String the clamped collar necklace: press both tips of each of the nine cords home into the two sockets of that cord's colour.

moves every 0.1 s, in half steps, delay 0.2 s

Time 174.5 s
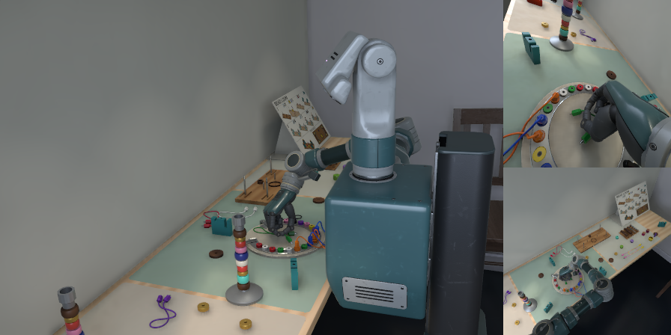C518 R515666589511597479413500451000t518540606i519551608m506543570r490540562l479540556e593592575

R500466484537488521500m500500497l500500498e552496472
R499476481541486525500m500500497r500501497l500501498e552502470
R498484478543484529500m500500497l500501498
R499488477546482533500t501514491i503486489m500501498
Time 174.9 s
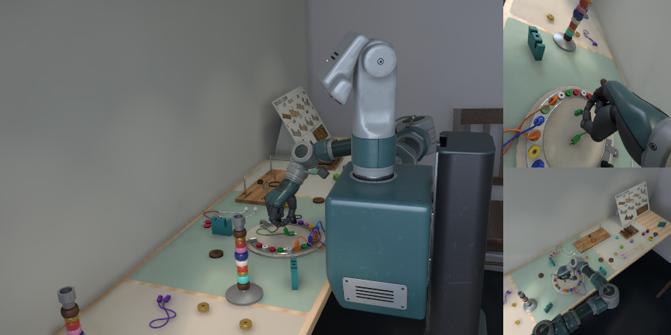C518 R514659587498600502417500445000t518540607i519551609m506543566r490540559l479540553e603590570

R499490477545482535500r499501499l500501499
R501490478544482536500i503486490m500501499l500501499
R499492477542482535500i503486489r500501499
R498498471535484531500r500502499
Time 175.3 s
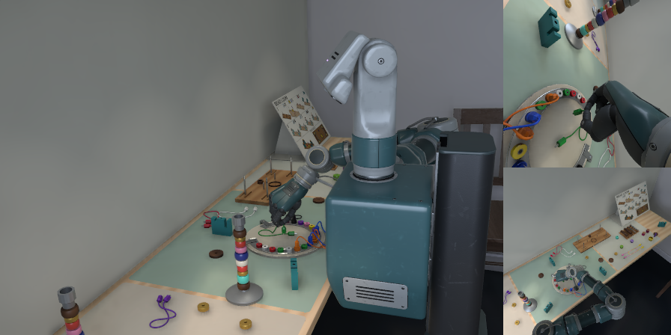C518 R513656584473591531424500435000t518540607i519551609m506544563r490542557l478541551e615590562

R496504466528488527500t501513492i503487490
R496508466521490523500
R495510468516492516500
R494510469508496509500
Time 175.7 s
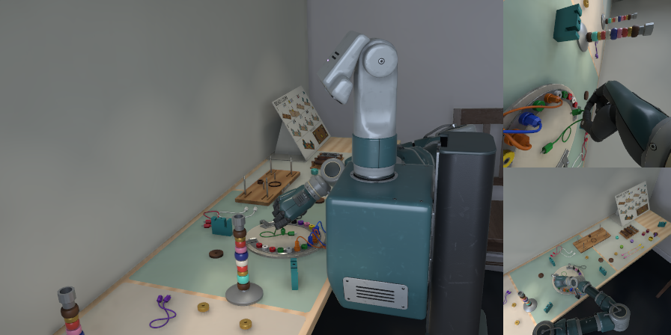C518 R511655579450573547431500427000t518540607i519551609m506545563r490543556l478542551e624593554

R494510474502498504500
R495508484
R498504492
hold
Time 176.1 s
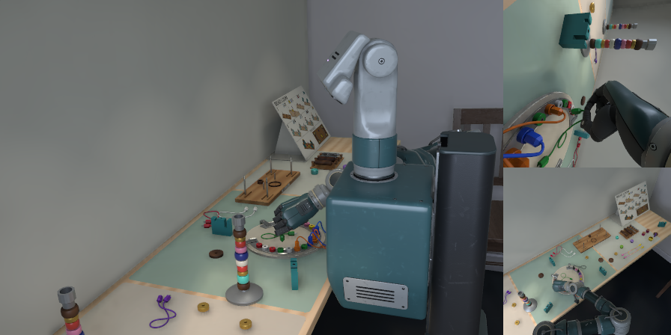C518 R511657574444567549434500425000t518540607i519551609m506545563r490543556l478542551e626596551

hold
hold
hold
R493502496503500499500
